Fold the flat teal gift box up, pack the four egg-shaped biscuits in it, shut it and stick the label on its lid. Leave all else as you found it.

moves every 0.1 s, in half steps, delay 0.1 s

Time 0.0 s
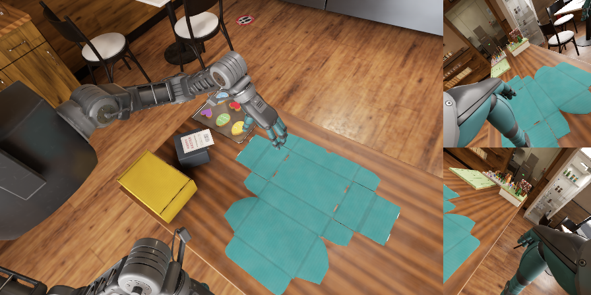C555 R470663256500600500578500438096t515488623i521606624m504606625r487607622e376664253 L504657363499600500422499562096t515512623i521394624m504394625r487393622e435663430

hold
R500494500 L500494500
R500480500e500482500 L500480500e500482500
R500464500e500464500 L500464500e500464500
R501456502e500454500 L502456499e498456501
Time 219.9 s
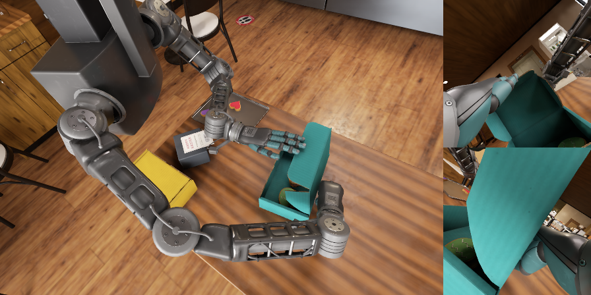C555 R548699331511594533531465588000t514542623i522551625m504550625r488551622e452639290 L517667350562571468437570533027t555396574i527359600m504350606r483359602e471676462

Rt500501499 L525436487510500522500i500497497r500496496e532470455
L539450483514500529500m500501500
L548460480517500532500m500501500
L549462478516500533500i500499498e538444445
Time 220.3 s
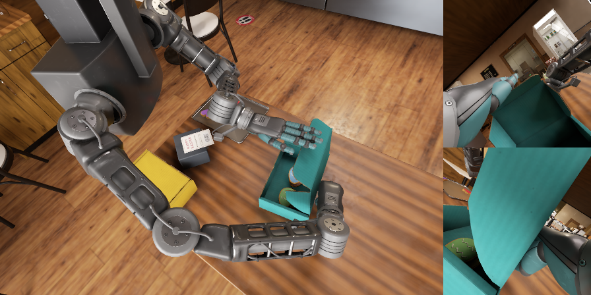C555 R548699330511594533531465588000t514542623i522551625m504550625r488551622e452639290 L523656347548585476425553539027t555396574i527356597m504352608r483355598e478669451

L549468478516500533500m500495494e550424454
L550466479516502533500e559408463
L552466478516502533500i500499498e556400465
L551468477516500533500e546394463
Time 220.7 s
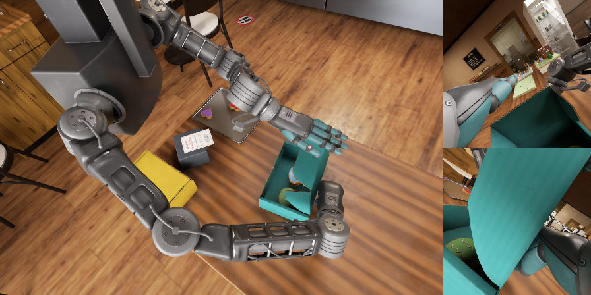C555 R548699331511594533531465588000t514541623i522551625m504550625r488551622e452639290 L533649343526596487415529544027t555396574i527358599m504350606r483355598e489651442

L551468477516500533500e535390460
L551468477517500532500m500501500e523388458
L549470478515500531500m500497496e510392451
L546474479514500529500e496394443
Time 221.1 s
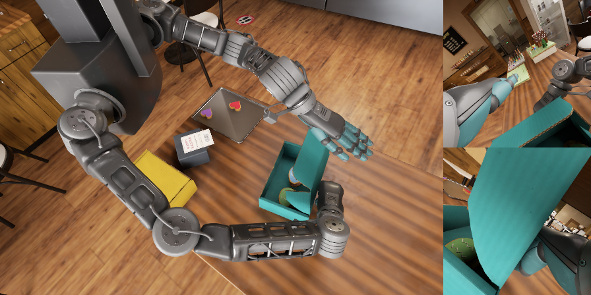C555 R548699331512594533531465588000t514541623i522551625m504550625r488551622e452639290 L543643338503600499411503546026t555396574i527359600m504352608r483355598e494627432

Rt500502500 L537480484511500524500e485412451
L519488492
L507498501
hold
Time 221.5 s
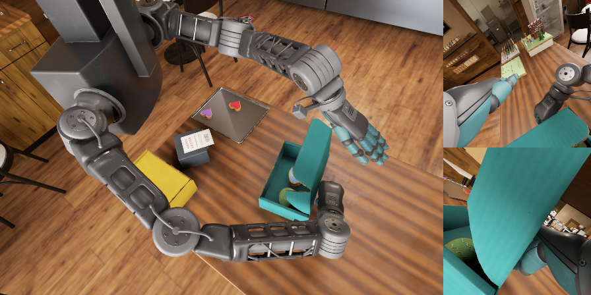C555 R548699330511594533531465588000t514542623i522551625m504550625r488551622e452639290 L547640336492600504412491546027t555396574i527359600m504350606r483355598e492615425

hold
L502500499500500500500
Li499500500
Lt508504503i499504504m500497497
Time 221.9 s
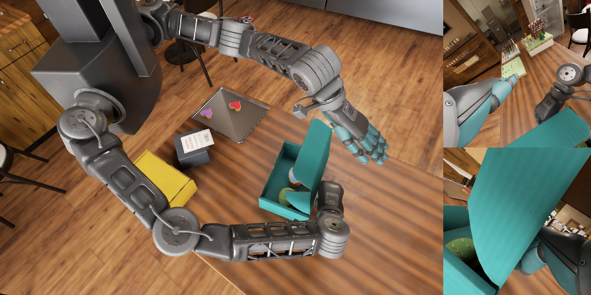C555 R548699330511594533531465588000t514542623i522551625m504550625r488551622e452639290 L548640336492600504412491546027t555396574i527359600m504350606r483355598e492615425

Lt522527517i497513512m500503503r500504504
Lt518556535i496520515m500524515r502515513
Lt488581545i496526516m500539519r503521516
Lt442589533m500536513r504526517
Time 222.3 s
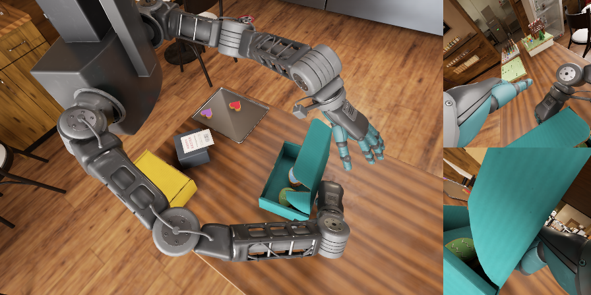C555 R548699331511594533531465588000t514542623i522551625m504550625r488551622e452639290 L548640336492600504412491546057t574449609i522381618m504373621r485369610e492615425

Lt447560515i499513506r503521511
Lt463532500m500508501r502516506
Ri499497499 Lt486512497
hold
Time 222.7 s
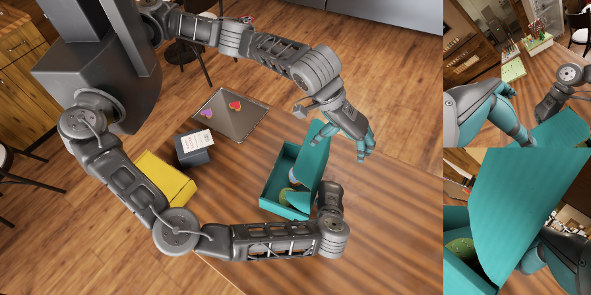C555 R548699330511594533531465588000t514542623i522551625m504550625r488551622e452639290 L548640337492600504412491546096t518510624i521394624m504393625r488392621e492615425

hold
L495528503t499494501i500510502m500508500r500508500e509510516
L488552507t499489501i500517501m500512500r500513500e517514532
L465556519t499487501i500515501m500512500r500513500e527512558
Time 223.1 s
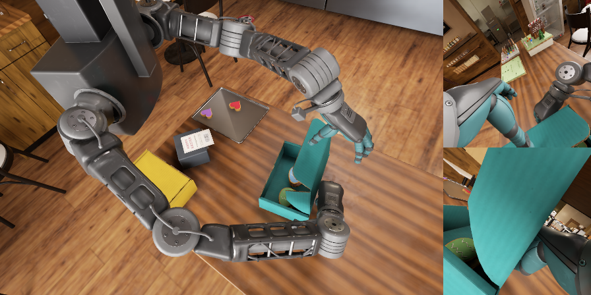C555 R548699330511594533531465588000t514542623i521551625m504550625r488551622e452639290 L547645337492600504412491546088t515505625i521404626m504401625r488401621e494617428

L441542530t500488500i500511500m500512500r500513500e532506571
L432542535t500489500i500505500m500512500r500513500e528508571
L435546536t500490500i500504500m500511500r500506500e519518560
L439550531t500496500i500504500m500505500r500505500e512528546
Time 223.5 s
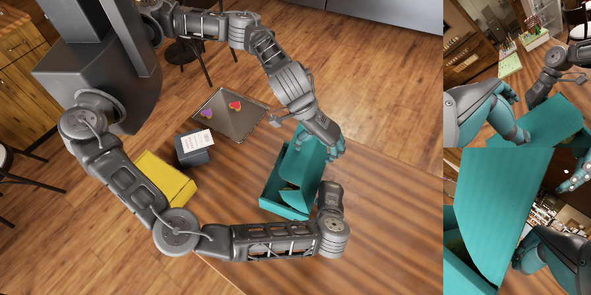C555 R548698331511594533531465588000t514542623i521551625m504550625r488551622e452639290 L534654344493600504412492546060t515491625i521415625m504416625r488416621e500619442

L446554527t500497500i500504500m500503500e507532537
L453556523t500493500i500505500m500502500
L461554521t501483498i500509499m500506499
L477536512t501477496i499513498m500507499
